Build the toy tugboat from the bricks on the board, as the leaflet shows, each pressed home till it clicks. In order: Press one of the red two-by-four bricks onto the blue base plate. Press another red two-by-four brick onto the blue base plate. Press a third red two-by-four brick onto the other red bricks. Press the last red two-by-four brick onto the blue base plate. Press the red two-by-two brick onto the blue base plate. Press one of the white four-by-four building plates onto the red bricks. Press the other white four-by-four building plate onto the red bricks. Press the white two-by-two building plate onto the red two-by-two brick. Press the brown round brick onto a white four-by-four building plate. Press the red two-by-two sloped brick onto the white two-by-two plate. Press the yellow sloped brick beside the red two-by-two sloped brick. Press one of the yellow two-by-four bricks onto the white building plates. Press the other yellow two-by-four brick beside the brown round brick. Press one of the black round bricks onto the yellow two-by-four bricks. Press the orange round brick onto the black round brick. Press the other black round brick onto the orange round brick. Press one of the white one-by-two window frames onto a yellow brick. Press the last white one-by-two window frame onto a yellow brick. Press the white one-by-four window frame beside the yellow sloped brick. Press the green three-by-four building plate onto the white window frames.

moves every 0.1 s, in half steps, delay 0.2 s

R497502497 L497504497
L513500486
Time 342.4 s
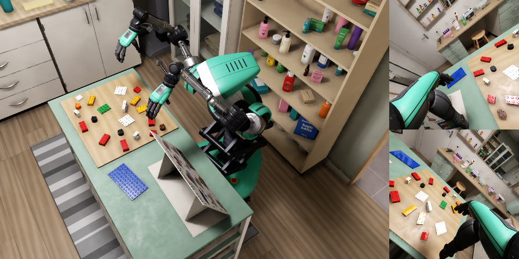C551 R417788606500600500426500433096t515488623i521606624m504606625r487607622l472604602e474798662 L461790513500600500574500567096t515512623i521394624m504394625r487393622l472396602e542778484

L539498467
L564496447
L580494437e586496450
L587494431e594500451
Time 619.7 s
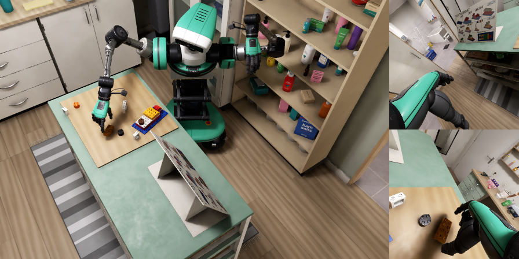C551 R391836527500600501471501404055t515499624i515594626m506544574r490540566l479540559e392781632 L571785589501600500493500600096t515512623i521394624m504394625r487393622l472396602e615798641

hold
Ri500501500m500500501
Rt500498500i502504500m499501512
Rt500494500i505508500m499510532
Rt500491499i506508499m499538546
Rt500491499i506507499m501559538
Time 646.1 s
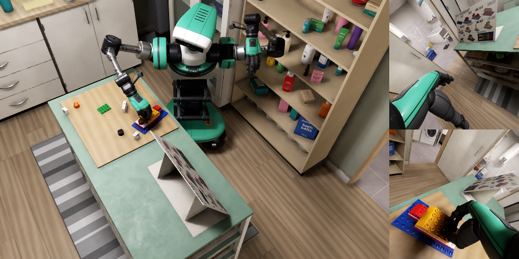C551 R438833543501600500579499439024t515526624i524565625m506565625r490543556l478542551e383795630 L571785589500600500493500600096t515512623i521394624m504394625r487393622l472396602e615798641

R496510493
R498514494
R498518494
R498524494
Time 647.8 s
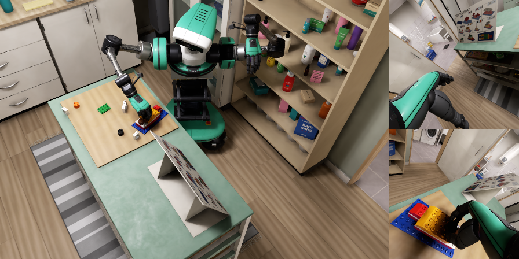C551 R439834543501600500579499439027t515524624i525566625m506565625r490543556l478542551e383795630 L572785589500600500493500600096t515512623i521394624m504394625r487393622l472396602e615798641

R489472497t500492500i500510500m500512500r500499504l500499503
R476454502500504500500t500487500i499515500m500516500
R447460510502530499500t500490500r500498507l501498506
R418480518502558499500l500499504
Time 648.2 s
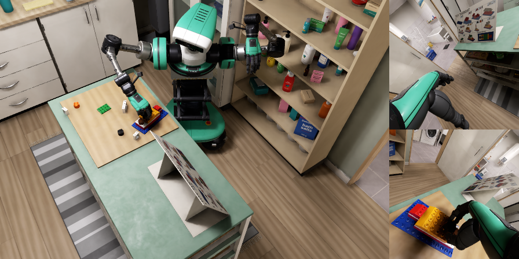C551 R438831543501600500579499439034t515521624i525570625m506570625r490542556l478542551e383794630 L571785589500600500493500600096t515512623i521394624m504394625r487393622l472396602e615798641

R397496524500570500500r500500504l500500503
R387506527500572500500r500500502l500500502
R385510527502572499500r500500502e472538566
R385510527502572501500
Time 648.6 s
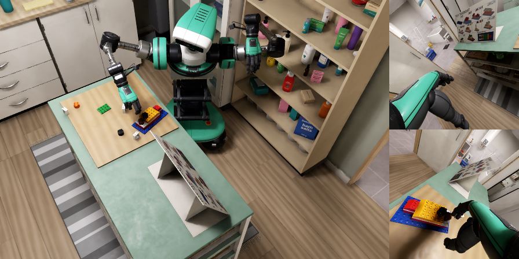C551 R422825548502600499553499415057t515511624i524583625m506583625r490541563l478540557e377798642 L571785589500600500493500600096t515512623i521394624m504394625r487393622l472396602e615798641

R383510528502572501500r500500502l501500501
R384512530502574501500e498498554
R384510530503574503500e513452569
R382510532503574503500l500499501
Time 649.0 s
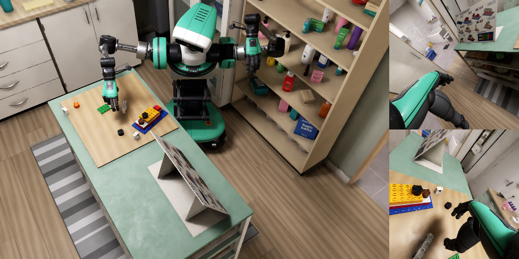C551 R398827554502600499503499400057t515511624i524583625m506583625r490541565l478540558e371811653 L571785589500600500493500600096t515512623i521394624m504394625r487393622l472396602e615798641

R384512532502572501500
R384512530502572501500
R383510528502572501500
R385510527502572501500
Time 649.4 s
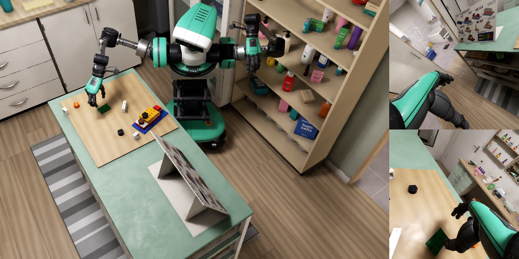C551 R374828561502600499451500413057t515511624i524583625m506583625r490541566l479539560e373804663 L572785589500600500493500600096t515512623i521394624m504394625r487393622l472396602e615798641

R387510527501572502500
R395512525501568504500
R423522515502548501500
R456530506502526501500
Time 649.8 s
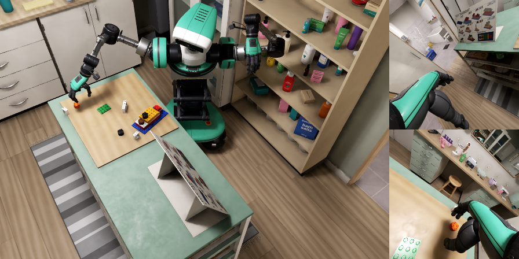C551 R350830568501600499413501450057t515511624i524583625m506583625r490541566l478539560e375799663 L571785589500600500493500600096t515512623i521394624m504394625r487393622l472396602e615798641

R479524500
R493510496501504502500
hold
hold
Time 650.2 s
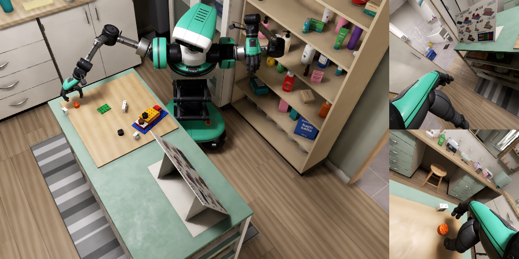C551 R339835572501600500404501472057t515511624i524583625m506583625r490541566l478539560e375799660 L571785589500600500493500600096t515512623i521394624m504394625r487393622l472396602e615798641

hold
R496520493500498500500t500506500i500495500m500495500
R496538493
R496546493i500495500m500495500
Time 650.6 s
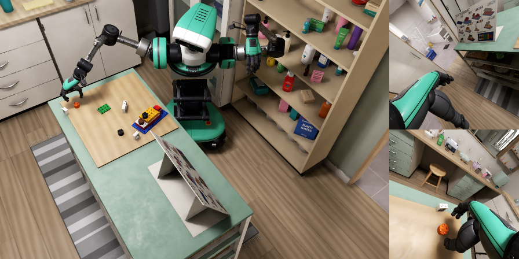C551 R339835572500600500404500473057t515511624i524583625m506583625r490541566l478539560e375799660 L571785589500600500493500600096t515512623i521394624m504394625r487393622l472396602e615798641

R496542493t500504500i500495500m500495500
R496538493t500504500i500495500m500495500
R498532494i500495500m500495500e510480522
R498520494t500504500i500495500m500495500
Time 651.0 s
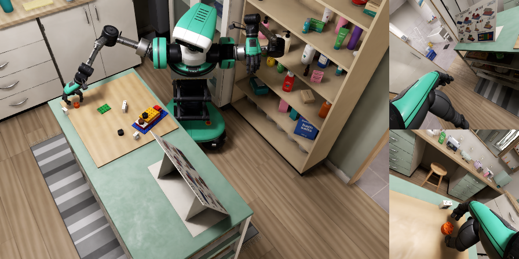C551 R339843571500600500404500472045t515517624i524577625m506577625r490541566l478539560e374801660 L571785589500600500493500600096t515512623i521394624m504394625r487393622l472396602e615798641

Ri500495500m500495500
Rt500504500i500495500m500495500
Rt500504500i500495500m500495500
Rt500504500i500495500m500495500
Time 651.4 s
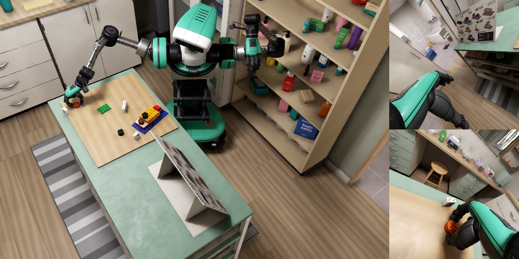C551 R339847571500600500404500472034t515521624i524570625m506570625r490541566l478539560e374801660 L571785589500600500493500600096t515512623i521394624m504394625r487393622l472396602e615798641

Rt500504500i500495500m500495500
Rt500501500i500499500m500499500
Rt501510498i499496499m500497498r500500498l501501499
Rt502519495i499493497m500493496r500500497l501500497
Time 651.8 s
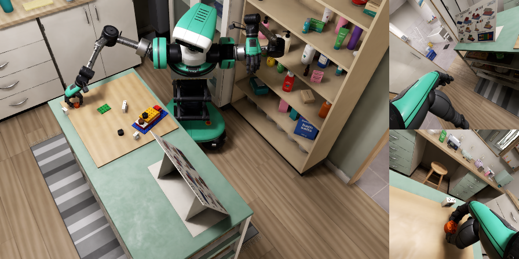C551 R339847571500600500404500473027t515523625i524565626m506565626r490541566l478539560e374801660 L571785589500600500493500600096t515512623i521394624m504394625r487393622l472396602e615798641

Rt502524493i499490497m500490496
R496498495t502522493i499489496m500490496r500500497l501500497
R496474495t502522493i498488496m500489496r500500497l501500497
R501446496
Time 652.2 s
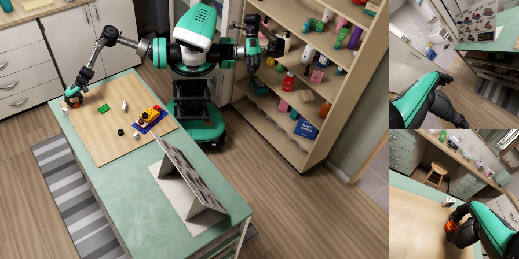C551 R339847571500600500404500472024t515526624i524565625m506565625r490540564l479539557e374801660 L571785589500600500493500600096t515512623i521394624m504394625r487393622l472396602e615798641

R511428493500496500500i498488497r500500497l500500498
R525424487500488500500
R554444479500464500500r500501497l500501498
R581468471500442500500
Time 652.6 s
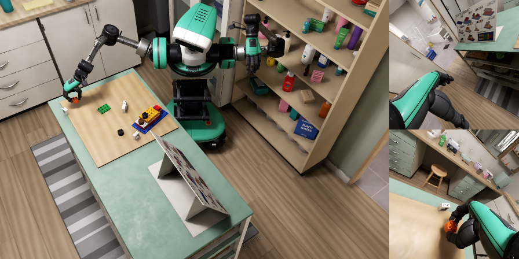C551 R341835571500600500404500471024t515526624i524565625m506565625r490540560l479539554e375799660 L571785589500600500493500600096t515512623i521394624m504394625r487393622l472396602e615798641

R597484469500432500500
R605492467502430499500r500501498l500501499
R607494466501430498500e497508513
R606494465499428498500e494512502
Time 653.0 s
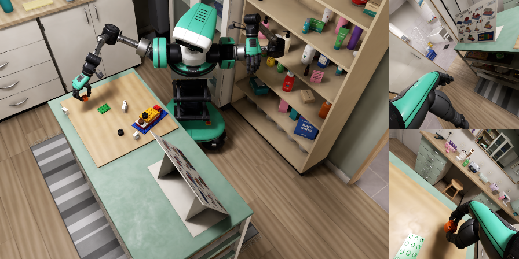C551 R359827566499600500425499434024t515526624i524565626m506565625r490541558l479540552e375799663 L571785589500600500493500600096t515512623i521394624m504394625r487393622l472396602e615798641

R608494464499428498500r499501499l500501499e492518488
R609494466499428498500
R609494466501428498500
R608492464501430498500
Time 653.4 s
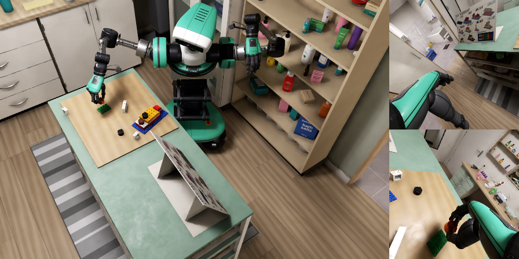C551 R383825559499600500469500405024t515526624i524565626m506565625r490542556l478541551e373804660 L571785589500600500493500600096t515512623i521394624m504394625r487393622l472396602e615798641

R608494464499430498500
R611494465499428496500
R611494465501428496500
R611494465501430498500
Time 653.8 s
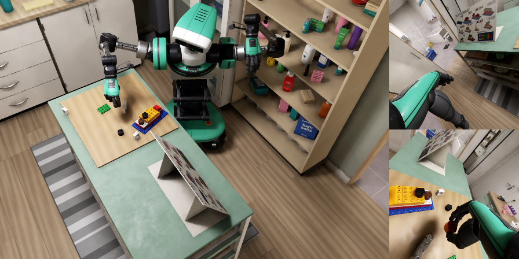C551 R406823552498600500521501402024t515526624i524565626m506565625r490542556l478542551e373805650 L571785589501600500493500600096t515512623i521394624m504394625r487393622l472396602e615798641

R609494466499430496500
R603498468499434496500
R574512474499454496500
R541524483499474496500
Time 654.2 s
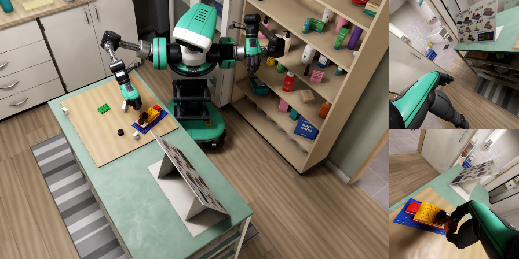C551 R430820546499600500567501426024t515526624i524565626m506565625r490542556l478542551e381793638 L571785589501600500493500600096t515512623i521394624m504394625r487393622l472396602e615798641

R516520489501488496500
hold
hold
hold
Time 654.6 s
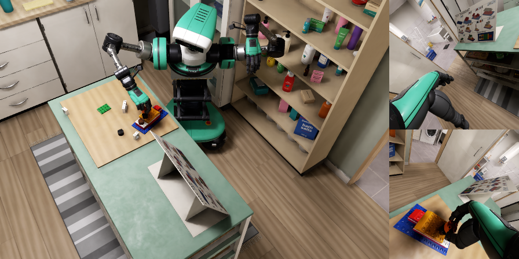C551 R439823543500600501579500439024t515526624i524565626m506565625r490542556l478542551e385792630 L571785589501600500493500600096t515512623i521394624m504394625r487393622l472396602e615798641

R497504497
hold
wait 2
R499516496498500499500
R497528497495500497500
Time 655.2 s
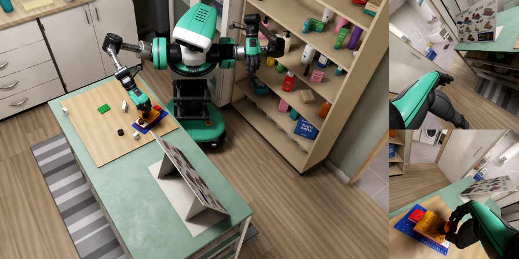C551 R438823543500600501579500439024t515526624i524565626m506565625r490542556l478542551e385792630 L571785589500600500493500600096t515512623i521394624m504394625r487393622l472396602e615798641

R496526495
R496516495
R499512496
R499512496
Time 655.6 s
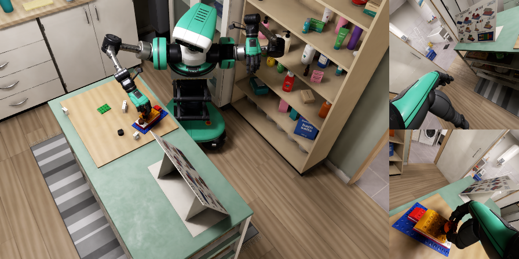C551 R438827543501600498579498439024t515526624i524565626m506565625r490542556l478542551e383794631 L571785589500600500493500600096t515512623i521394624m504394625r487393622l472396602e615798641

R497510497
hold
hold
hold
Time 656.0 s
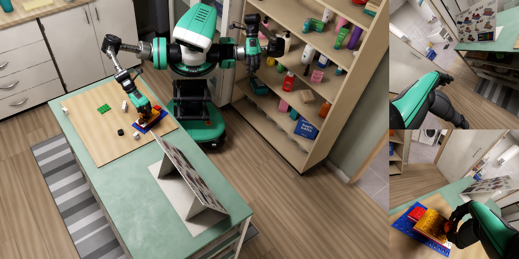C551 R438829543502600498579498439024t515526624i524565626m506565625r490542556l478542551e383795631 L571785589500600500493500600096t515512623i521394624m504394625r487393622l472396602e615798641

hold
R498506494502498499500
R498506492502496499500
R498506494500496500500
R499506496
R497508497
hold
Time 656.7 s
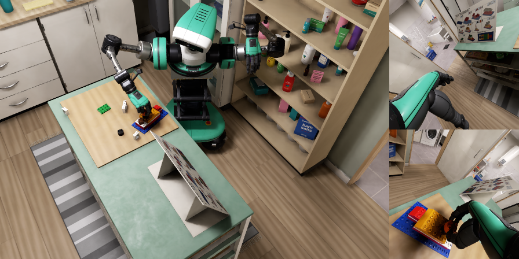C551 R438829543502600498580498440024t516526624i524565626m506565625r490542556l478542551e383795630 L571785589500600500493500600096t515512623i521394624m504394625r487393622l472396602e615798641

R497514497
R496518495
R496524495
R496526493
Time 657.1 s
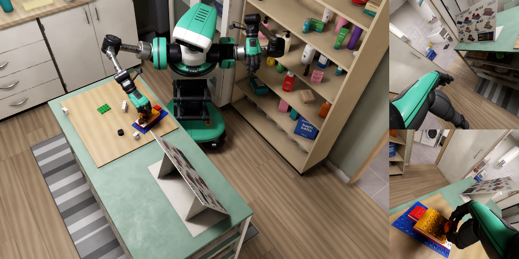C551 R438829543502600498580497440024t516526624i524565626m506565625r490542556l478542551e382795631 L571785589500600500493500600096t515512623i521394624m504394625r487393622l472396602e615798641

R496524495
hold
R496522495
hold
hold
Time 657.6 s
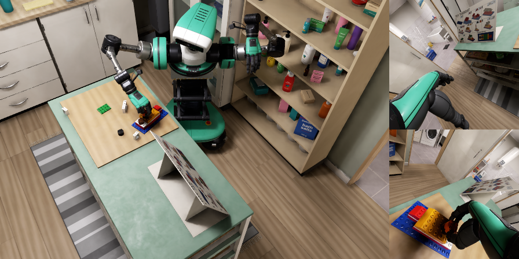C551 R438830543502600497580497440024t515526624i524565625m506565625r490542556l478542551e382796631 L572785589500600500493500600096t515512623i521394624m504394625r487393622l472396602e615798641

R496512495t501511498i499494498m500495499
R496502495t500501500i500499500m500499500
R496502495t500499500i500501500m500501500
R497502497t500499500i500502500m500502500
R497500497t500498500i500502500
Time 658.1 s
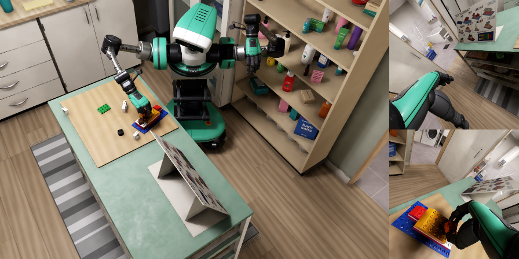C551 R438829543502600498580498440026t516524624i525565626m506565625r490542556l478542551e383795630 L571785589500600500493500600096t515512623i521394624m504394625r487393622l472396602e615798641

R496494495t500498500i500502500m500502500
R493474491t500492500i499510500m500510500r500499502l500499503
R483456484500502500500t500487500i499515500m500515500r500498506
R463460471501514502500t500489501l501498506
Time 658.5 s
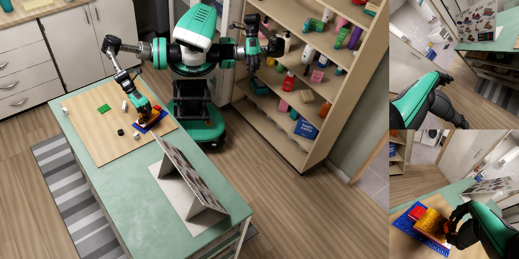C551 R438828543502600498580498440031t516522624i525569626m506568625r490542556l478542551e383795631 L571785589500600500493500600096t515512623i521394624m504394625r487393622l472396602e615798641

R442478454502526501500t500494501e521468500
R424496442502532499500t500499500r500500502l500500503e520472497
R416508436502534499500r500500502l500500502e516480491
R419518437501534502500r500500502l500500502
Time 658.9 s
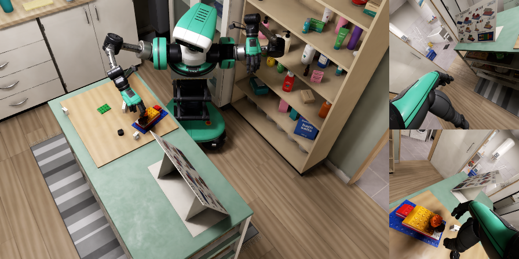C551 R429820537501600499572499430057t515510625i524583626m506582625r490540562l479540557e386791629 L571785589500600500493500600096t515512623i521394624m504394625r487393622l472396602e615798641

R428526443501532502500r500500502
R449542456501522502500r500500502
R467554472
R483554484500502500500
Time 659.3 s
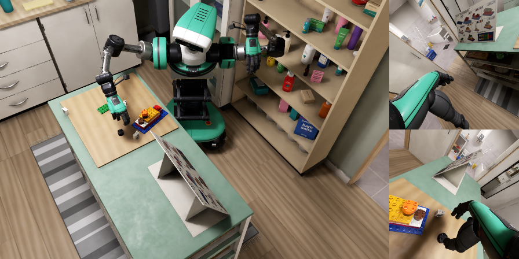C551 R412824525500600500553500415056t515511624i524583626m506583625r490540565l478540559e388791624 L571785589500600500493500600096t515512623i521394624m504394625r487393622l472396602e615798641

R493546491l501499501
R498530494
hold
hold
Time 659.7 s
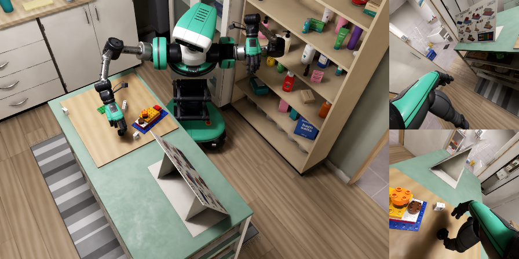C551 R410834523500600500551500414056t515511624i524583626m506583625r490540566l479539560e387795623 L571785589500600500493500600096t515512623i521394624m504394625r487393622l472396602e615798641

hold
hold
R487518497t500505500i500495500m500495500
R480534501500498500500
R484544500i500495500m500495500
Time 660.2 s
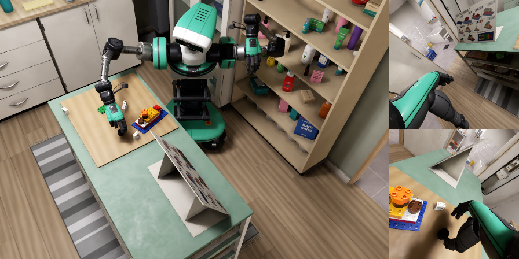C551 R409835523500600500551500414056t515511624i524583626m506583625r490540566l479539560e387795623 L571785589500600500493500600096t515512623i521394624m504394625r487393622l472396602e615798641

R493546496t500504500i500495500m500495500
R498544494t499504500i500494500m500495500
R498538492i500494500m500495500
R496526495t500504500i500494500m500495500
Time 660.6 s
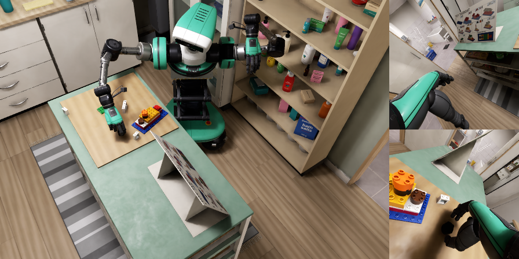C551 R407843525500600500552500414044t516517624i524576626m506576625r490540566l479539560e384798624 L571785589500600500493500600096t515512623i521394624m504394625r487393622l472396602e615798641

R496512495t500504500i500494500m500495500
Rt500504500i500494500m500495500
Rt500504500i500494500m500495500
Rt500504500i500494500m500495500
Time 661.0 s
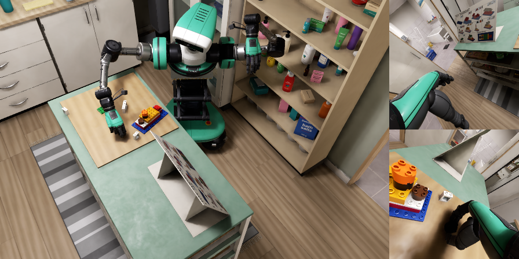C551 R407847525500600500552500414032t515522624i524568626m506569625r490540566l479539560e383800625 L571785589500600500493500600096t515512623i521394624m504394625r487393622l472396602e615798641

Rt500500499i500498500m500495500
Rt500504499i500496499m500498499
Rt501514497i499493498m500495498r500500498l500501498
Rt502523494i498490496m499492496r500500497l501500497
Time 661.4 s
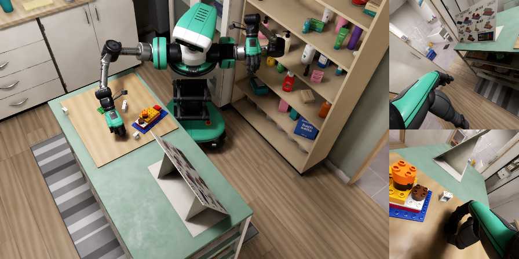C551 R407847524500600499552500414027t515522624i524564626m506565626r490540566l479539560e383800625 L571785589500600500493500600096t515512623i521394624m504394625r487393622l472396602e615798641

Rt502525493i498489496m499490496
Ri498488496m499489496r500500497l501500497
Rr500500497
Rl500500497
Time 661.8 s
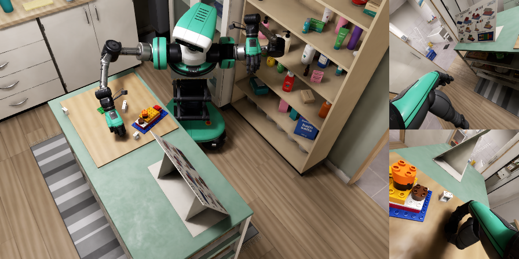C551 R407847525500600500552500414024t515525624i524563625m506564625r490540563l479539557e383800625 L571785589500600500493500600096t515512623i521394624m504394625r487393622l472396602e615798641

R498504494r500500497l500500498
hold
Rr500501497l500501498
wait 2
R498474494r500501498l500501499
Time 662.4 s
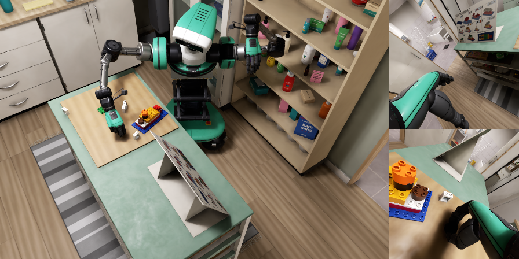C551 R407847525500600499552500414024t515525624i524563625m506564625r490540558l479540553e383800625 L571785589500600500493500600096t515512623i521394624m504394625r487393622l472396602e615798641

R498440494
R498416494
R501410498502498499500i498487496r500502499l500501499
R521414507502492499500e524450512
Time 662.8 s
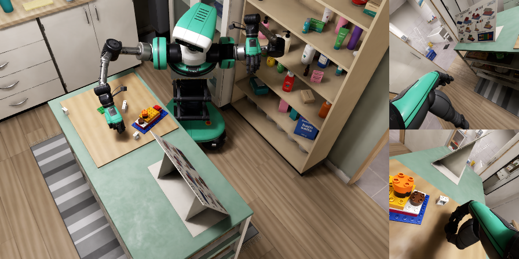C551 R407838524500600499552500414024t515525624i524563625m506564625r490541556l478541552e384798625 L571785589500600500493500600096t515512623i521394624m504394625r487393622l472396602e615798641

R543426521502486499500
R569450541502476499500
R592472556502468499500
R599484560502466499500
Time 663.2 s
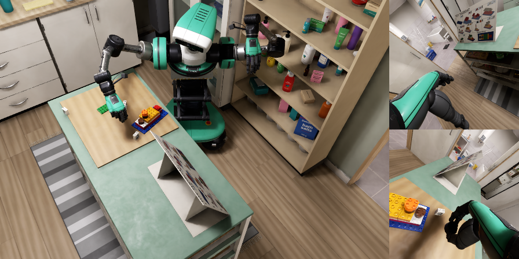C551 R414820528500600500558500419024t514525624i524563626m506564625r490543556l478542551e388791625 L571785589500600500493500600096t515512623i521394624m504394625r487393622l472396602e615798641

R594488557502466499500
R569504541502474499500
R540520524502486499500
R515520508501494498500
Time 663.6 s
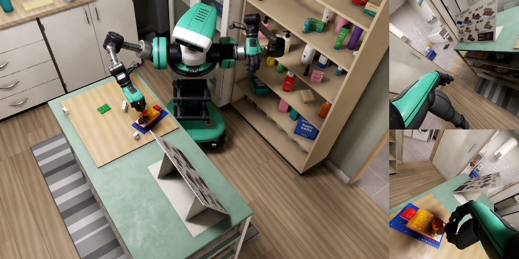C551 R435816541499600500576501435024t514525624i524563626m506564625r490543556l478542551e387789629 L571785589500600500493500600096t515512623i521394624m504394625r487393622l472396602e615798641

hold
R499504496
hold
hold
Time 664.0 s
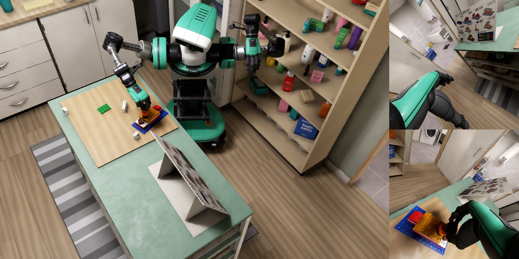C551 R438818544500600501579500438024t514525624i524563626m506564625r490543556l478542551e386790630 L571785589501600500493500600096t515512623i521394624m504394625r487393622l472396602e615798641

R498504494
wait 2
R499516496499504496500
R499528496496508495500
R497526497
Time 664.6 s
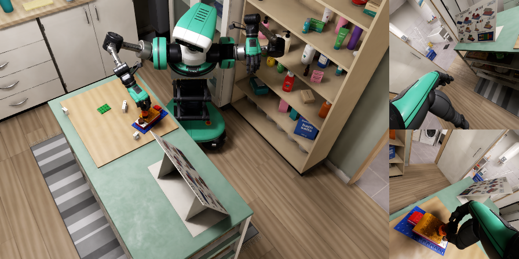C551 R438819544500600501579500438024t514525624i524563626m506564625r490543556l478542551e386790630 L571785589500600500493500600096t515512623i521394624m504394625r487393622l472396602e615798641

R499518496
R499514496
R499512496
R496508495499500498500
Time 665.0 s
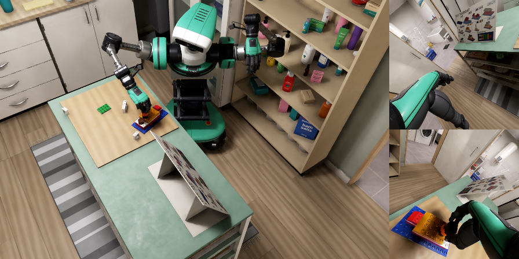C551 R439823544502600499576497436024t514525624i524563626m506564625r490543556l478542551e384792631 L571785589500600500493500600096t515512623i521394624m504394625r487393622l472396602e615798641

hold
R498508494500500500500
hold
hold
